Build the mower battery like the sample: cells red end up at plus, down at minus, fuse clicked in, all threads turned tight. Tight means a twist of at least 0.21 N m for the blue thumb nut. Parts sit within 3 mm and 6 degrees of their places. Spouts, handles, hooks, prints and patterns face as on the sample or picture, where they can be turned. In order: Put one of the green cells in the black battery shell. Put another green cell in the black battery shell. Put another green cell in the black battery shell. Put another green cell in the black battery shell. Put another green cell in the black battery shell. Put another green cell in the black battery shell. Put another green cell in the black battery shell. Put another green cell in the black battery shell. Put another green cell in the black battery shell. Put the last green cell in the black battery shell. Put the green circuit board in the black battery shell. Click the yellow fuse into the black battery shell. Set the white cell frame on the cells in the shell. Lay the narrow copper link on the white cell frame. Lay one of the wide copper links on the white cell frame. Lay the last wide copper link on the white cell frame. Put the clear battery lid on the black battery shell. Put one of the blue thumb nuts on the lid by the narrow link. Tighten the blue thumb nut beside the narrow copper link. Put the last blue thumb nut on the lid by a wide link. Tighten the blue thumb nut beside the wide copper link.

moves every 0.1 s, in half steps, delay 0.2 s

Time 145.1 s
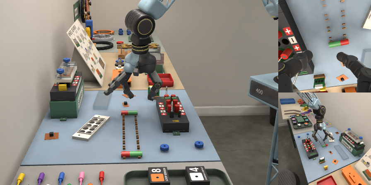C520 R498618557500599514402498517057t500459676i530623658m500540678r470625657e579467563

R472544513486478501500
R489528505492490502500
hold
hold
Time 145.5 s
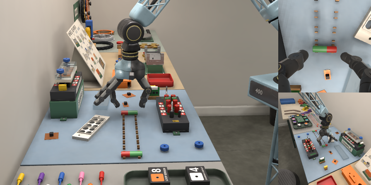C520 R490628561498600501400498496074t500451676i530623659m500547678r470625657e572476579

hold
hold
R500508500
R500516500
R502524500
